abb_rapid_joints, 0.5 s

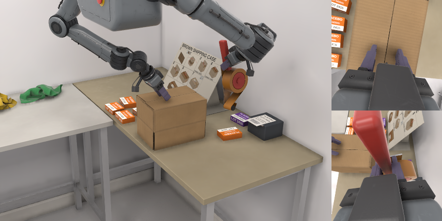R joints 51 19 -67 70 -49 4 22, 537 78 345, 5 78 -62, 98 7 17, 26. L joints -21 43 -46 117 28 -48 33, 303 212 211, 57 -3 -82, -5 -100 0, 50. Torso joints 776. Base. Camera -678 -1369 972, 48 77 -41, 85 -53 1
T_ROB_R: MoveAbsJ [51.3,18.7,-67.5,70.2,-49.1,3.8,22.4], vmax, fine, tool0;
T_ROB_R: g_MoveTo 26.2;
T_ROB_L: MoveAbsJ [-21.4,43.2,-45.8,117.5,27.9,-47.9,33.2], vmax, fine, tool0;
T_ROB_L: g_MoveTo 49.7;
Set_torso [776.4];
Set_base [0.0,0.0,0.0];

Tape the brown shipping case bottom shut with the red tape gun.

T_ROB_R: MoveAbsJ [51.0,8.4,-65.2,64.7,-43.8,2.4,29.9], vmax, fine, tool0;
T_ROB_R: g_MoveTo 0.3;
T_ROB_L: MoveAbsJ [-21.0,42.5,-45.9,115.7,26.9,-47.6,33.7], vmax, fine, tool0;
T_ROB_L: g_MoveTo 50.5;
Set_torso [775.0];
Set_base [-0.1,0.2,0.0];
